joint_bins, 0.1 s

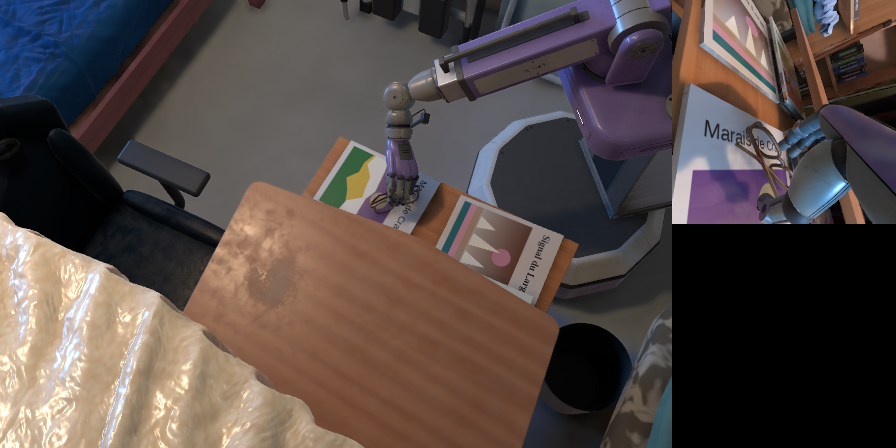R joints 6 68 29 60 -71 -138, 567 108 693, 41 28 -87, -20 96 21, 53, tips 15 11 122, 21 79 123, 4 81 123, -12 83 120, -28 87 105. Torso joints 541. Camera 702 816 2164, 2 -41 -91, -98 19 -10

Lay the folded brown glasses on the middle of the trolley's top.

128 127 129 128 129 127 127 128 129 128 128 128 128 128 127 128 128 126 128 129 125 129 128
